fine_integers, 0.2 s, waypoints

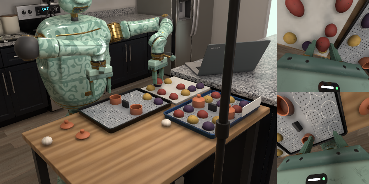R 378 -68 105, 0 1 -100, -21 -98 -1, 67. L 395 285 72, 1 0 -100, 14 -99 0, 45. Base. Camera 1386 -700 596, -70 60 -39, 66 75 -3
37828,-6826,10540,-31172,3232,41,6702,39469,28495,7206,-31296,-2238,-184,4454,0,0,0

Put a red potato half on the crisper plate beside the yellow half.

39084,-12270,10477,-31223,3238,36,6702,38450,25259,7413,-31323,-1817,-106,4202,-9,0,1
